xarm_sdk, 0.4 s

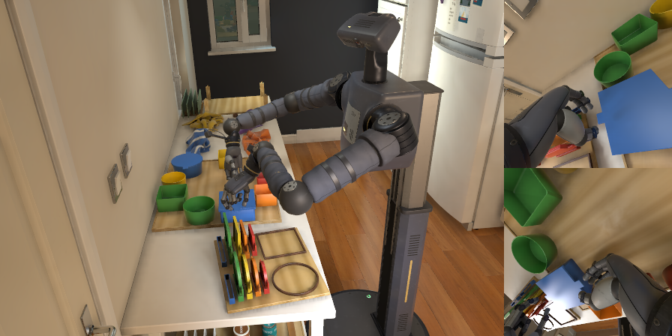R 515 -217 105, -11 95 -28, 20 -26 -94, 22, tips 15 28 125, 21 65 125, 4 65 126, -12 66 121, -27 68 109. L 518 -11 103, 0 0 -100, -99 -16 0, 35, tips 15 -22 124, 24 -72 125, 6 -71 125, -10 -41 66, -22 -39 59. Base. Camera 563 1279 894, -7 -89 -45, -99 11 -5
right.set_servo_cartesian([515.1, -216.7, 104.6, -106.7, -9.6, 9.3])
right.set_gripper_position(194)
right.move_thumb(14.9, 28.4, 124.6)
right.move_index(20.9, 65.3, 125.3)
right.move_middle(4.2, 65.1, 125.6)
right.move_ring(-12.1, 66.0, 121.5)
right.move_little(-27.2, 68.0, 109.2)
left.set_servo_cartesian([517.5, -10.7, 103.0, 179.8, 0.1, -80.6])
left.set_gripper_position(306)
left.move_thumb(15.1, -22.0, 124.0)
left.move_index(23.7, -71.5, 124.7)
left.move_middle(6.2, -71.4, 125.1)
left.move_ring(-9.8, -40.6, 66.2)
left.move_little(-21.7, -39.5, 59.2)
base.move(0.0, 0.0, 0.0)

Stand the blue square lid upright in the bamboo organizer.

right.set_servo_cartesian([509.5, -221.7, 92.8, -96.3, -1.6, -1.6])
right.set_gripper_position(195)
right.move_thumb(15.1, 28.7, 124.7)
right.move_index(20.9, 65.2, 126.0)
right.move_middle(4.2, 65.3, 125.6)
right.move_little(-27.3, 67.9, 109.3)
left.set_gripper_position(304)
left.move_thumb(15.2, -21.8, 124.0)
left.move_index(23.7, -71.6, 124.7)
left.move_middle(6.2, -71.5, 125.0)
left.move_ring(-9.9, -40.6, 66.3)
left.move_little(-21.6, -39.5, 59.3)
